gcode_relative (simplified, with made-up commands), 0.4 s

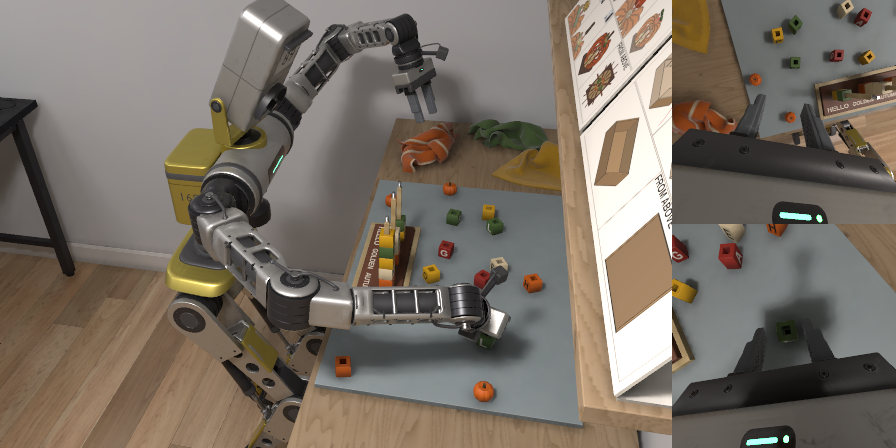R 594 -223 76, 23 60 -77, 93 -36 0, 47. L 409 275 275, 34 -16 -93, -42 -91 0, 47. Base. Camera 549 -1208 1027, -20 78 -59, 97 22 -4

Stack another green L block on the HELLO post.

T1 G91 G1 X3.7 Y8.8 Z-30.7
